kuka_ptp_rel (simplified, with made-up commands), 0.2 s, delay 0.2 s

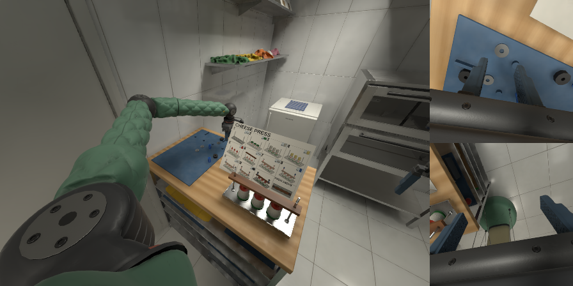R joints 92 53 -81 119 -84 99 -114, 670 -213 1200, 0 0 -100, 0 -100 0, 110. L joints 92 62 -104 83 -88 77 -53, 832 573 990, -1 0 -100, -96 -28 1, 41. Torso joints 764. Base. Head 42 34. Camera 130 62 1541, 61 55 -57, 67 -74 -1

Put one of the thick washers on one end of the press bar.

L: PTP_REL {A1 -0.17, A2 -0.02, A3 0.01, A4 -0.05, A5 -0.05, A6 -0.15, A7 -0.02}
